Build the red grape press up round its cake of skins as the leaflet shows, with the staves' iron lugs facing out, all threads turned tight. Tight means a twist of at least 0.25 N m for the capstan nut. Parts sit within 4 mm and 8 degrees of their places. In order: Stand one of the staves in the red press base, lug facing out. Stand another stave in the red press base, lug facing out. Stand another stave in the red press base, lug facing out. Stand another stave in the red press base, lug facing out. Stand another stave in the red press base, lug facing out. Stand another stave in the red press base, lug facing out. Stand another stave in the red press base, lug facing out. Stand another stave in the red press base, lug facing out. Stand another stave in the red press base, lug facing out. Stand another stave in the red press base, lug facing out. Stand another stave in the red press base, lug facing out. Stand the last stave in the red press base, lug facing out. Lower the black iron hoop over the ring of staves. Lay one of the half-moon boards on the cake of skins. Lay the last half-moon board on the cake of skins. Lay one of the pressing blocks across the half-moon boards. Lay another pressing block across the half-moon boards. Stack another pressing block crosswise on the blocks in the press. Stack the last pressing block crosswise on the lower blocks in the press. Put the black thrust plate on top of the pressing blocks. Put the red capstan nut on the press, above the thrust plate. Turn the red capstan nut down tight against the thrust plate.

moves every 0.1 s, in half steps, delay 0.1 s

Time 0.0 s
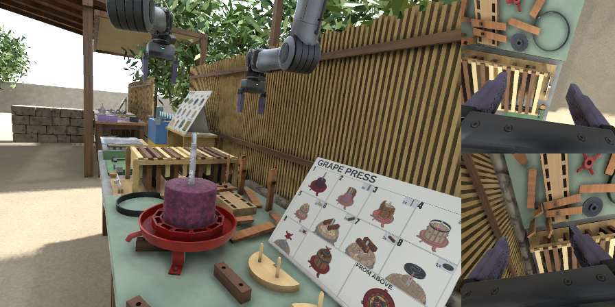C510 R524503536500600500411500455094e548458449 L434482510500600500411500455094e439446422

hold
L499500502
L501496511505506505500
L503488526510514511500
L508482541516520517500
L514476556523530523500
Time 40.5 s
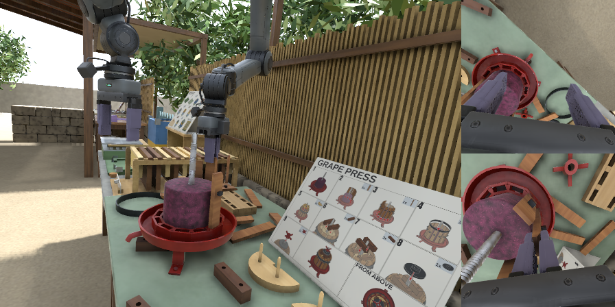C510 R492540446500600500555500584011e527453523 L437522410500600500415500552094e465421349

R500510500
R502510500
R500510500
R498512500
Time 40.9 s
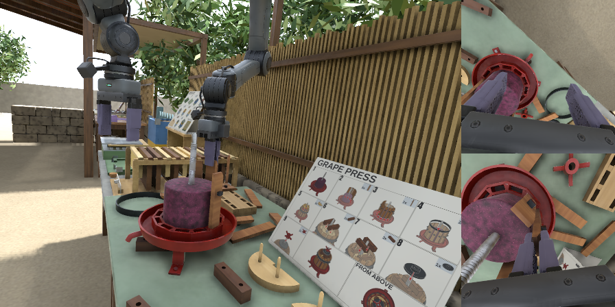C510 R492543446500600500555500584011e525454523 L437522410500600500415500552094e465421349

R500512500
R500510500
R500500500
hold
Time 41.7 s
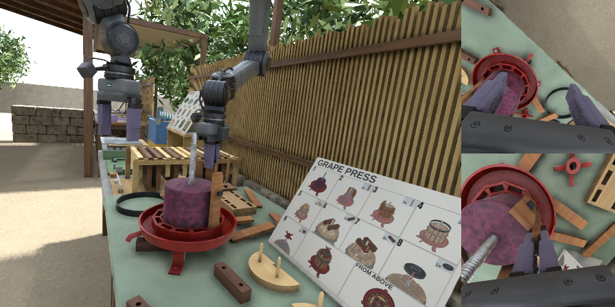C510 R492544446500600500555500584011e525454522 L437522410500600500415500552094e465421349

R500500500500500500540
R500500500500500500540
R500500500500500500540
R500500500500500500540
R500500500500500500537
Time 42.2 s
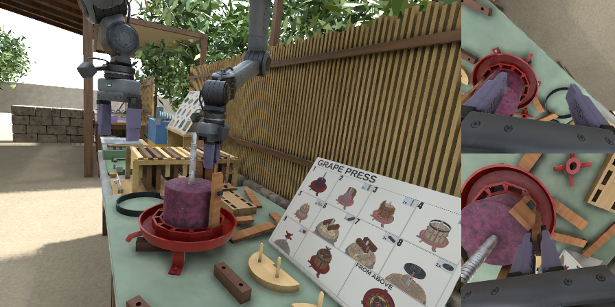C510 R492544446500600500555500584022e525454522 L437522410500600500415500552094e465421349

hold
hold
hold
R500498500
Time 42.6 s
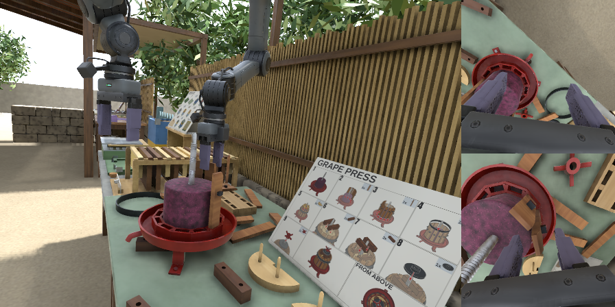C510 R492544446500600500555500584052e525454522 L437522410500600500415500552094e465421349

R500482500
R502462500
R517466487498488506500
R536484473499474512500
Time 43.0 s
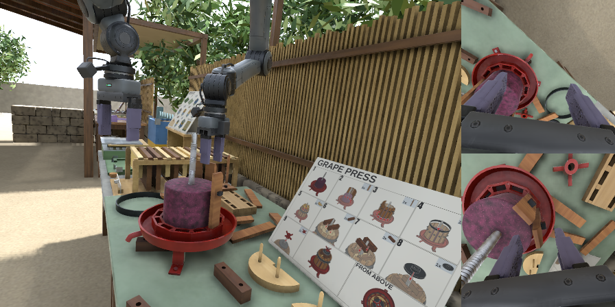C510 R492539446500600500554500584052e526453523 L437522410500600500415500552094e465421349

R550522476499466514500e421498512
R557562484499462516500e423502490
R556582502499460518500
R547586516502458520500
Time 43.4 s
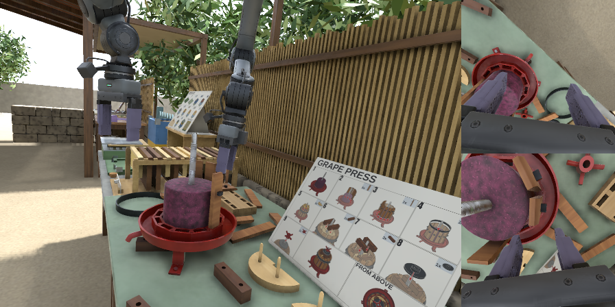C510 R503547441488599498529506596052e510453525 L437522410500600500415500552094e465421349

R541588533504456520500
R535586541505458518500
R516578555505462518500
R501568566505464518500
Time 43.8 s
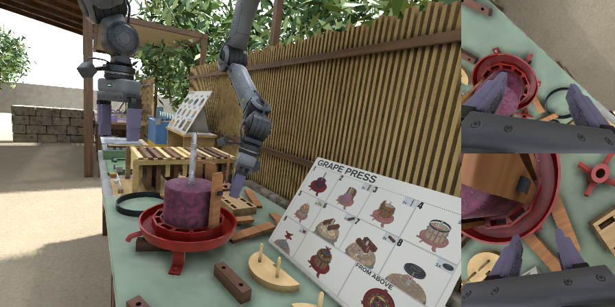C510 R511566449474596495497505600052e501455516 L437522410500600500415500552094e465421349

R491550561505472514500
R491530543505484508500
R494514523502492504500
hold
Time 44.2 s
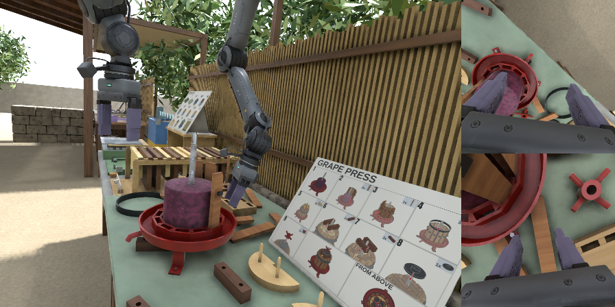C510 R509576460466594493478500598052e500455513 L437522410500600500415500552094e465421349

hold
hold
R508512501
R514526503
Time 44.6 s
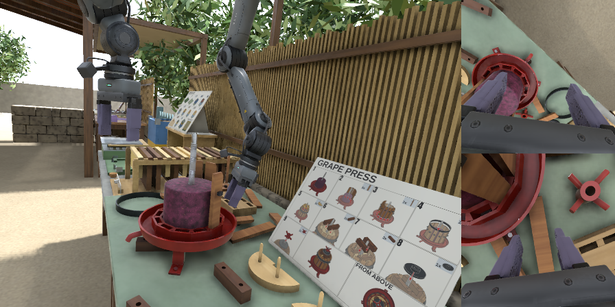C510 R509576461466594492478500597052e500455513 L437522410500600500415500552094e465421349

R510538501
R498550500500502498500
R488556497
R486554495
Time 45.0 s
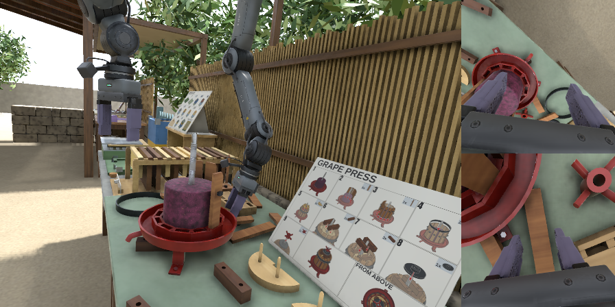C510 R510585461467594492478500598052e506458507 L437522410500600500415500552094e465421349

R488540497
R492526499
R494512502
hold
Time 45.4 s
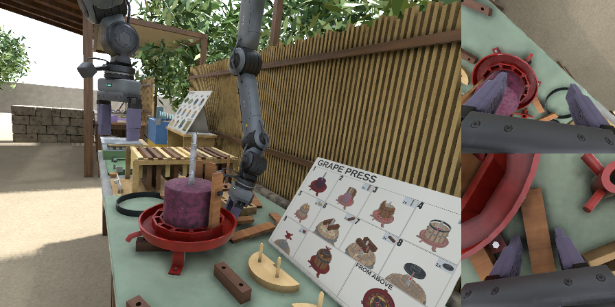C510 R507594461467594492479500598052e512459496 L437522410500600500415500552094e465421349

hold
hold
R500500498500500500460 L500500500500500500460
R500500500500500500460 L500500500500500500460
R500500500500500500460 L500500500500500500460
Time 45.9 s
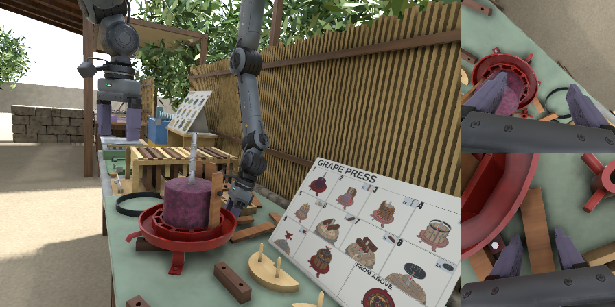C510 R507594461467594493479500598052e513459496 L437522410500600500415500552094e465421349

hold
L500500500500500500461
R500500500500500500460
R500500500500500500490
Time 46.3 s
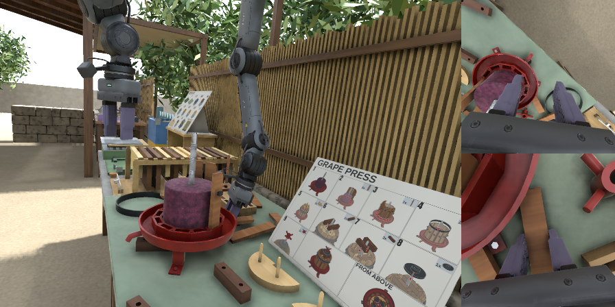C510 R507594461467594493479500598033e513459496 L437522410500600500415500552042e465421349

R500500500500500500490
R500498502500500500490 L502498502
R509484513 L513490511504504504500
R516466529 L526482524509508507500
R524448546498502498500 L543474539513514513500
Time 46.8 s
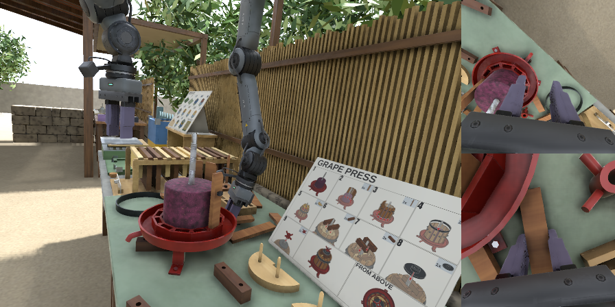C510 R508593462467594493479500598033e511459499 L438521411499600501416498554039e465421348

R518434555494506494500 L556466550519522517500
R482438550487516485500 L560460553522524520500
R436448531478524478500 L560460553520524523500
R410450509476530472500 L558460554520524523500
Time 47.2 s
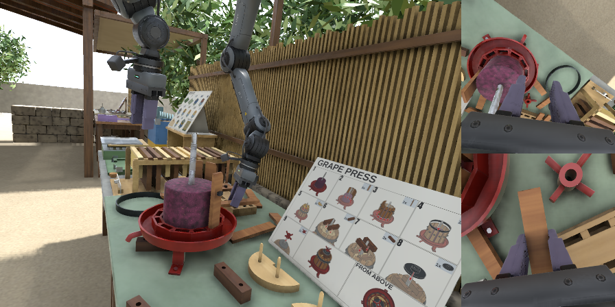C510 R510580472472596490485506599033e502453521 L450514421487598515425481564039e469422340

R413446495475532468500 L558462552518522523500
R418444480475534464500 L547470538513514517500
R420440474477536462500 L530480526509508509500e502498496
R421438468481536459500 L513490511
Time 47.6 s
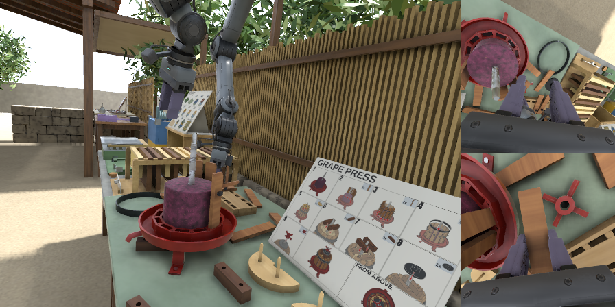C510 R492568472491597476513525596033e490441537 L462506431476592530440461570039e473423335

R425438466482536455500e450470504 L502498504
R429438461484536453500
R428436457488534453500
R434436449490530455500
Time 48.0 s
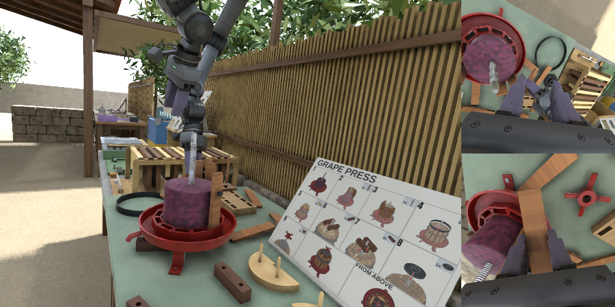C510 R475554465513592463547527584033e480435540 L463504433474591532442459571039e473422335

R435438443493528456500
R445442432497526458500
R456448425499522460500
R471460438498516470500
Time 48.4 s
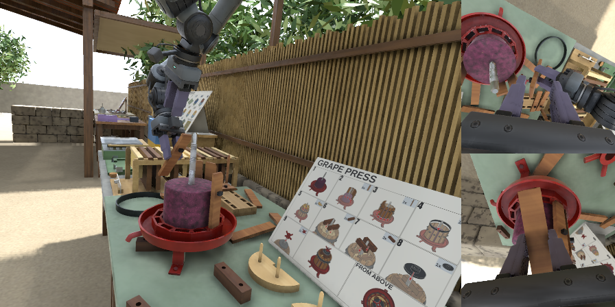C510 R461540452533582453571511569033e470434531 L463504433474591532442459571039e473422335

R483474459499510482500
R492488481
hold
hold
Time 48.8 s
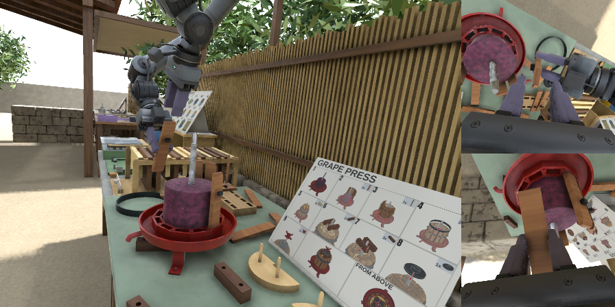C510 R456534442541575449578500563033e465435522 L463504433475591532442459571039e473422335

hold
hold
L498512502
L496526506500500502500
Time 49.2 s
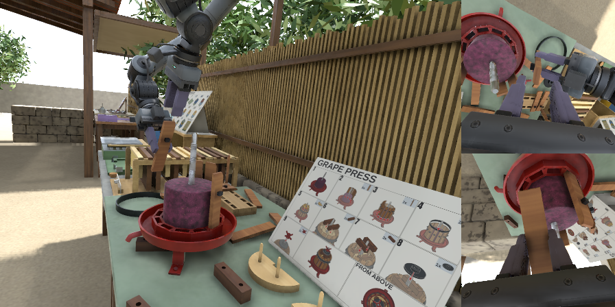C510 R456534442541575449578500563033e465435522 L463505433475591532442459571039e472422335

L491540511
L487546515
L489538513
L493524509
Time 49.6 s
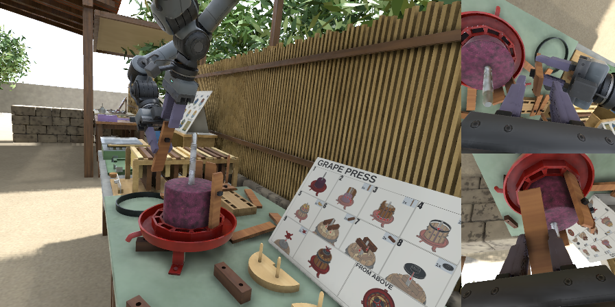C510 R456534442541575449578500563033e465435522 L461514436474591532443459571039e473425338

L496512502
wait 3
L500500500500500500460
hold
hold
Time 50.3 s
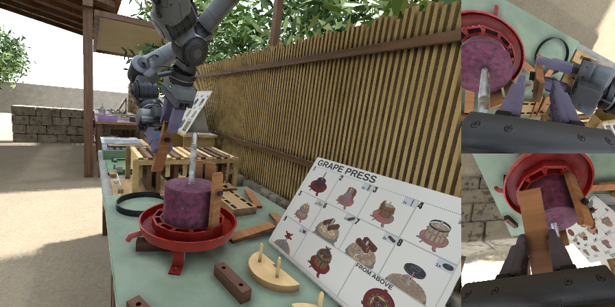C510 R456534442541575449578500563033e465435522 L461516436474591532443459571039e473427340

hold
hold
hold
hold
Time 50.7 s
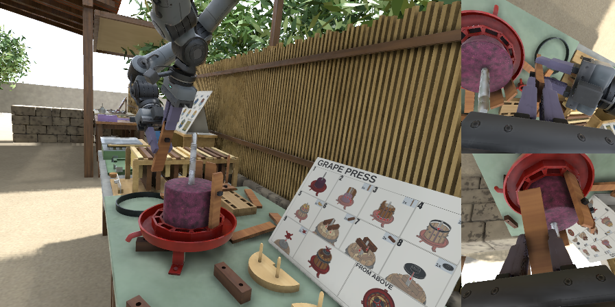C510 R456534442541575449578500563033e465435522 L461516436474591532442459571011e473427340

hold
hold
hold
R500500500500500500520
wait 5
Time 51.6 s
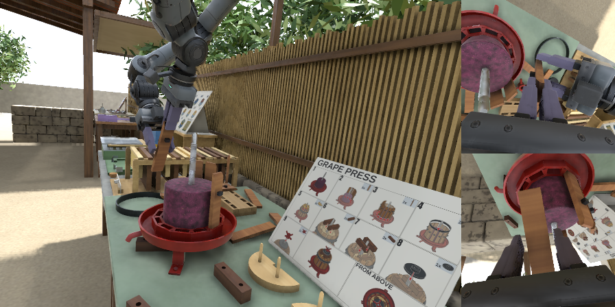C510 R456534442541576449578500563053e465435522 L461516436474591532443459571011e473427340

R494490506
R485472519
R483462541504502500500 L502488498
R489460567510506501500 L507470491
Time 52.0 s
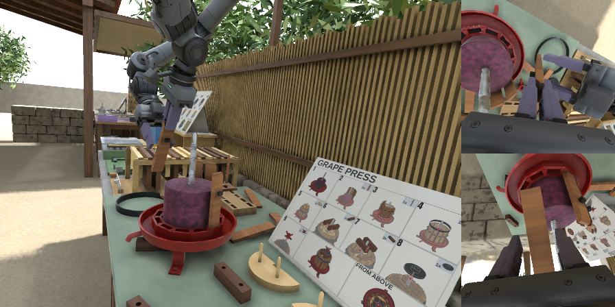C510 R454530445541576449578500563053e464433524 L461516436474591532443459571011e473427340

R509472584514510501500 L521468506498494496500
R532492596516510503500 L537482543497486490500
R546508603518512503500 L550500574497480486500e505548586
R550512604518514503500e546466573 L553516584495476484500
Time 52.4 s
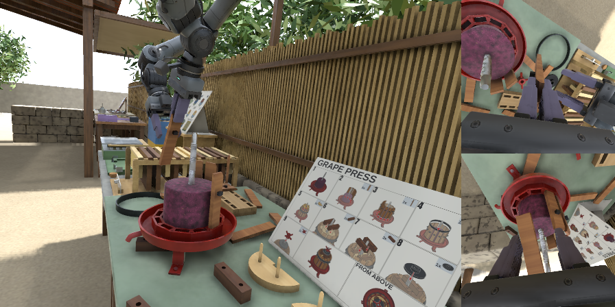C510 R458526464536582456582495557053e469426540 L467511442476593529436463567011e474429343

R550514600518514505500 L558524574495474484500
R550516600521514506500 L573530559495472484500
R552518598521516506500 L585536536495470484500
R550516598521516506500 L591538515493470485500
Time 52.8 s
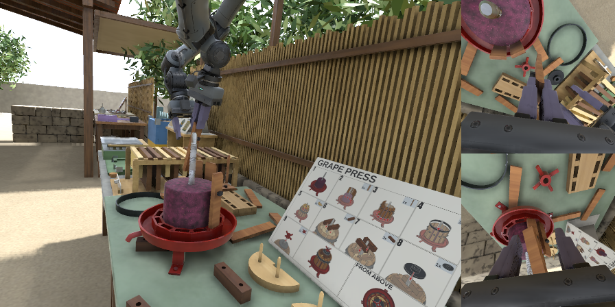C510 R469529487528589465588490546053e480419555 L481517456483596521419474553011e480441364

R550516598521516506500 L592540493493472485500
R552516600521518506500 L590540471493472487500
R552518598519518509500 L580536448491470487500
R552518598519518509500 L567530431491470487500e553522458
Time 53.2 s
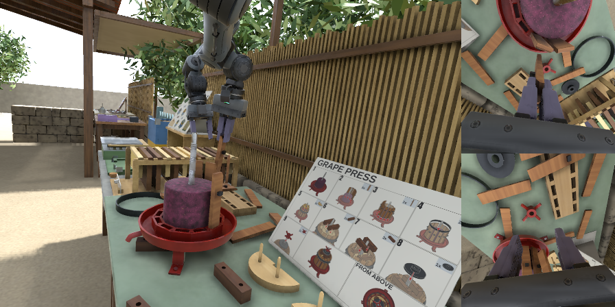C510 R479532507521595475593488534053e491410565 L499524455489599513408485537011e495450368

R550516600519518509500 L550524416491472489500
R548514599517516511500 L531520403491474489500
R552516598517516511500 L509522411491476491500
R552516598515516511500 L479530431491480493500
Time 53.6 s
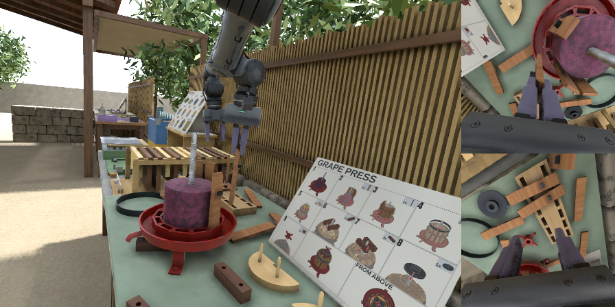C510 R492536532510599488598492518053e499401571 L511531434497600504401497514011e506454355

R550514600513514509500 L461532459494486494500
R550514602513514509500 L457524485
R545512587511512509500 L470514498
R533508562508508505500 L486506501
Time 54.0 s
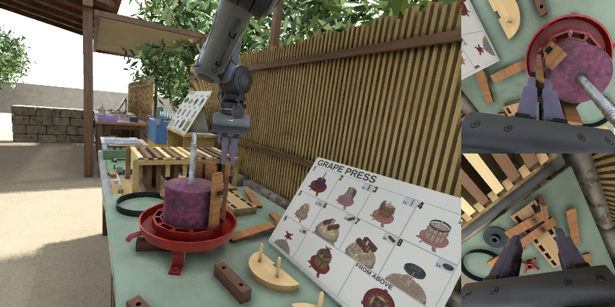C510 R503540554502600497600498506053e504396574 L503537426500600500400500505011e506452350

R517506533504504504500
hold
hold
R500500500
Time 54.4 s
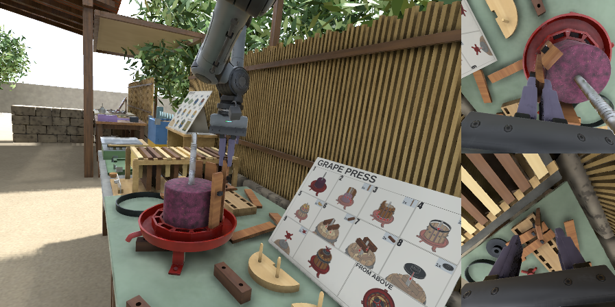C510 R506540560500600500600500503053e506396574 L502537426500600500400500506011e504452350

hold
L498500502
L496502502
L496506502
L498510502502498500500
L498510500
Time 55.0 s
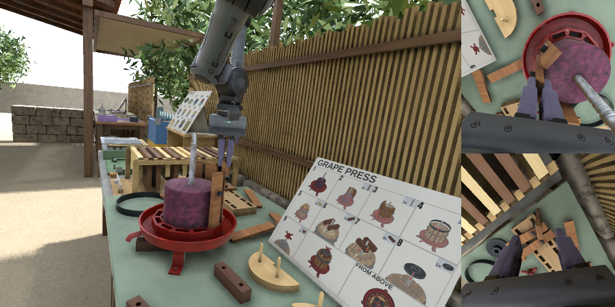C510 R506540560500600500600500503053e506396574 L502538427500600500400500506011e504452350

L500510498
L500500500
hold
hold
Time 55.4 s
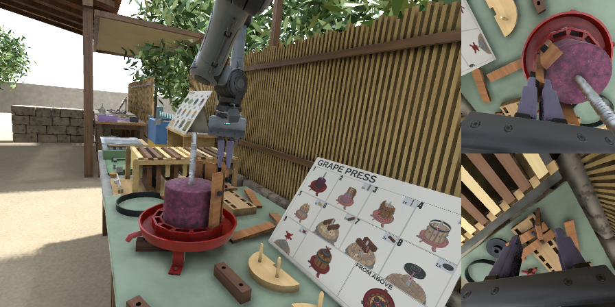C510 R506541560500600500600500503053e506396574 L502538427500600501400500505011e504452350

hold
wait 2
L500494498
L500488498
L504492498498502502500
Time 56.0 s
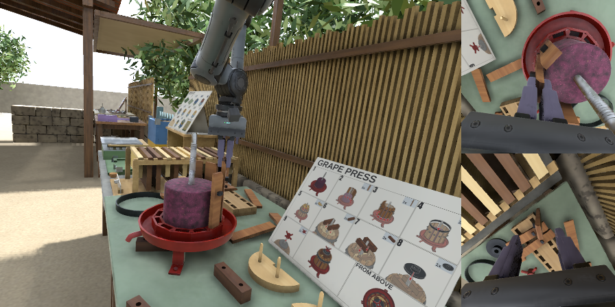C510 R506540560500600500600500503053e506396574 L502537427500600501400500505011e504452350

L506498498
L504500500498500500500
hold
hold
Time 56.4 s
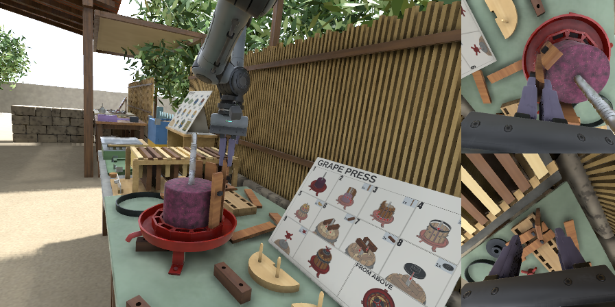C510 R506540560500600500600500503053e506396574 L502537426499600499400499505011e505452350

hold
hold
L500496500
hold
L498502502
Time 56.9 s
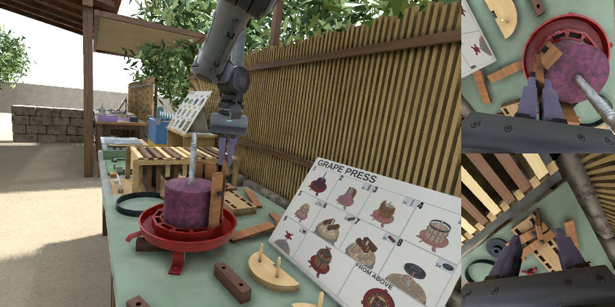C510 R506540560500600500600500503053e506396574 L502536426499600499400499505011e505452350

L496506502502500500500
L496508502
L498510500
L500512502
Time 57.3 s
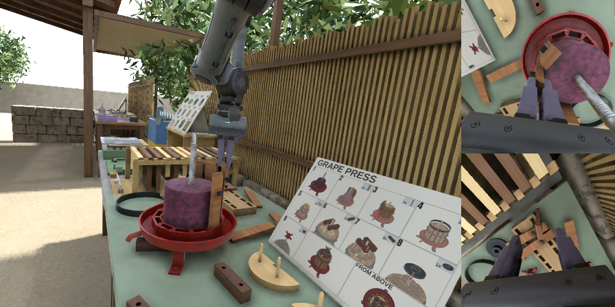C510 R506540560500600500600500503053e506396574 L502538427499600500400499505011e504452350

L500512500
L500512500
L500510500
L500510500
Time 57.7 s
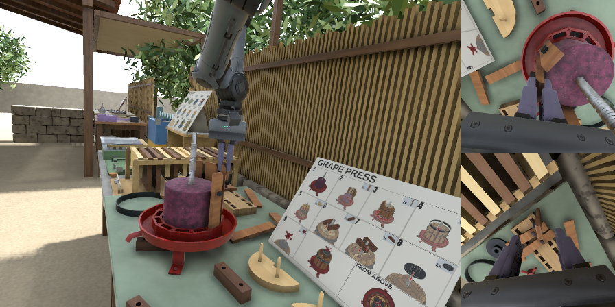C510 R506540560500600500600500503053e506396574 L502540427500600500400500505011e503452350

L498510500
L498510500
L500510500
L500510500
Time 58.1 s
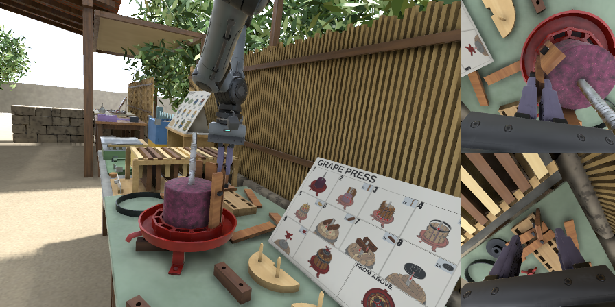C510 R506540560500600500600500503053e506396574 L502543427500600500400500505011e503451351

L500512500
L500510500
L500500500
hold
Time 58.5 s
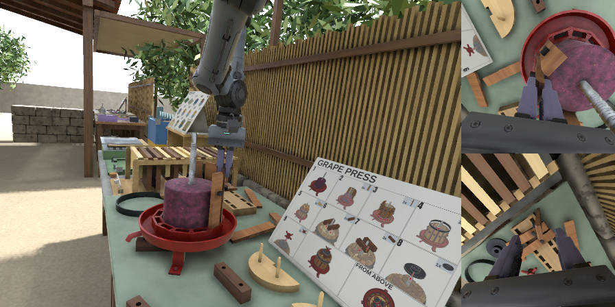C510 R506540560500600500600500503053e506396574 L502545427500600500400500505011e502451351

hold
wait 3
R500500500500500500487 L500500500500500500529
hold
hold
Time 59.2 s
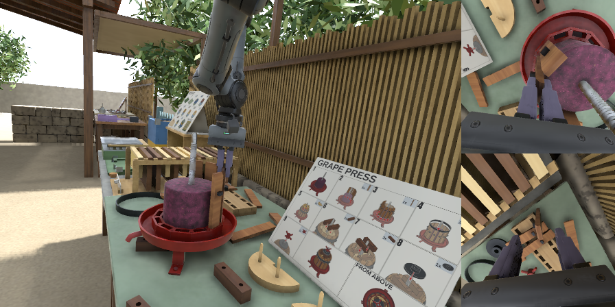C510 R506540560500600500600500503053e506396574 L502545427500600500400500505011e502451351

hold
hold
hold
hold
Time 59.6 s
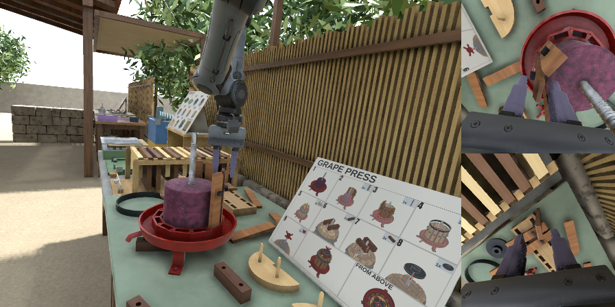C510 R506540560500600500600500503040e506396574 L502545427500600500400500505040e502451351

hold
hold
R500506494 L500486500
R499514486 L500466500
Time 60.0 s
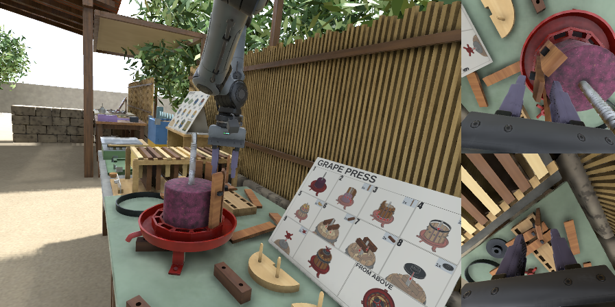C510 R506541560500600500600500503040e506396574 L502544427500600500400500505040e502451351

R498528480 L495450486
R499544482 L488436469
R499556486 L482440445
R500560494 L476452428
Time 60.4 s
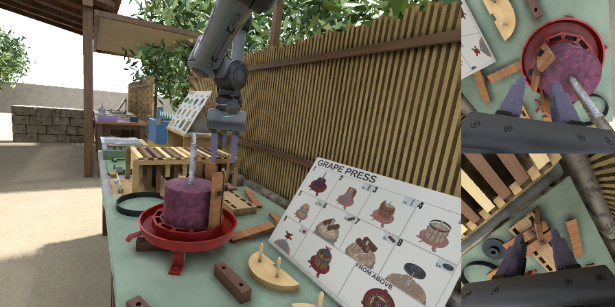C510 R506548556500600500600500503040e506402572 L500532422500600501400500505040e506452347

R500550498 L472462418
R500534500 L469466414e489464431
R500518502 L469468414e466446426
L469470414e460434425
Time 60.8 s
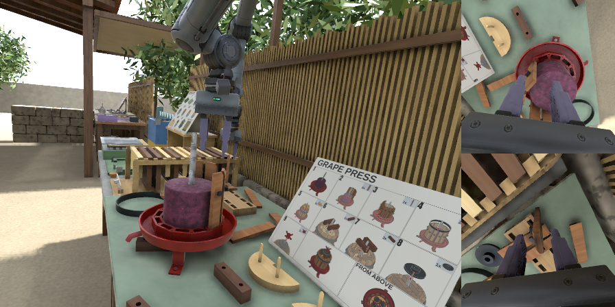C510 R506558556500600500600500503040e507413568 L495524407499600501400499505040e507446333

R500500500 L476474430e477444440
L486482451500500498500
L492490475
L495496490
